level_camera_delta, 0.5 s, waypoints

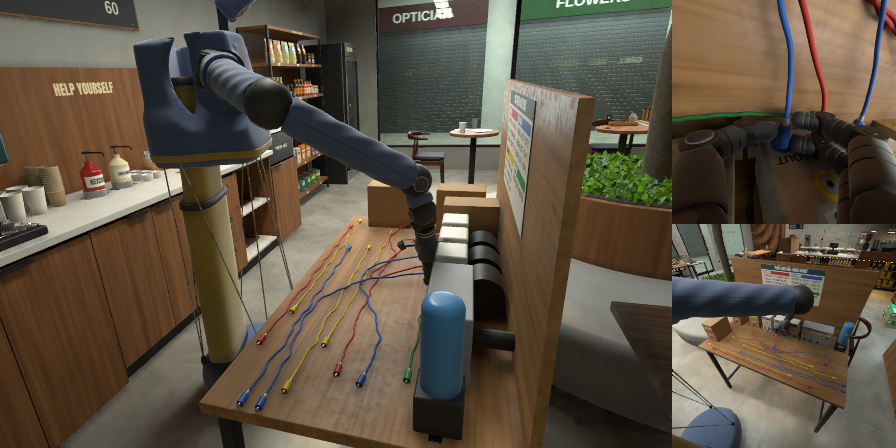R 269 603 1166, 18 93 33, 19 -36 91, 14, tips 0 -19 158, 15 17 159, -15 18 159. Base. Camera 637, -2 34 94, 100 5 0

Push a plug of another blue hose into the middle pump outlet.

R500499501500499502513t500493501i500506501m500507502 B500500500
